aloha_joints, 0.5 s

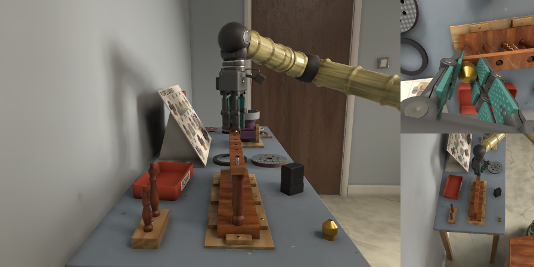R joints 111 48 86 102 106 99 -100, 724 -218 175, 1 0 -100, 42 91 0, 24. Torso joints 440. Camera 759 611 321, 7 -98 -21, -100 -7 -3
[1.941, 0.837, 1.509, 1.778, 1.852, 1.724, -1.752, 0.21, 0.440]

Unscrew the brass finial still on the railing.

[1.881, 0.840, 1.589, 1.782, 1.819, 1.764, -2.754, 0.13, 0.441]
